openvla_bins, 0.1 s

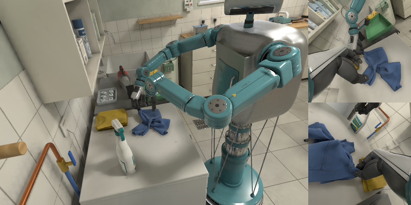R -103 32 1163, 2 86 52, -47 46 -75, 0, tips 15 40 124, 21 51 126, 6 49 124. L -20 21 968, 8 82 56, 53 45 -72, 44, tips 15 -18 125, 21 -76 126, 4 -77 125. Base. Camera 1555, -10 -84 -53

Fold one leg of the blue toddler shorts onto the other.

126 130 129 127 123 127 0 128 128 128 128 128 128 128 128 128 135 123 137 128 133 130 116 128 128 128 128 128 128 128 128 128 128 128 128
